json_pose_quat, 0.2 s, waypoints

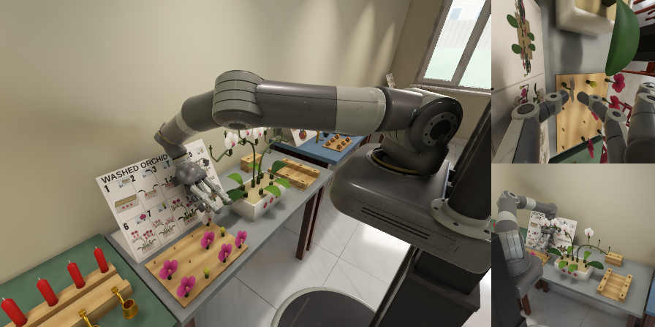R 568 197 86, -44 -10 -89, -90 -1 44, 14, tips 0 -20 176, 30 119 162, 0 17 178, -30 124 157. Base. Camera 24 621 642, 56 -67 -48, -76 -65 3
{"arm": {"position": [0.568, 0.197, 0.086], "rotation": [0.191, 0.698, -0.679, -0.127], "gripper": 0.014, "thumb": [0.000, -0.020, 0.176], "index": [0.030, 0.119, 0.162], "middle": [0.000, 0.017, 0.178], "ring": [-0.030, 0.124, 0.157]}, "base": [0.000, 0.000, 0.000]}

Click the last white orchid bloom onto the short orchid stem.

{"arm": {"position": [0.564, 0.195, 0.075], "rotation": [0.191, 0.698, -0.679, -0.126], "gripper": 0.003, "thumb": [0.000, -0.014, 0.176], "index": [0.030, 0.124, 0.156], "middle": [0.000, 0.011, 0.178], "ring": [-0.030, 0.124, 0.158]}}
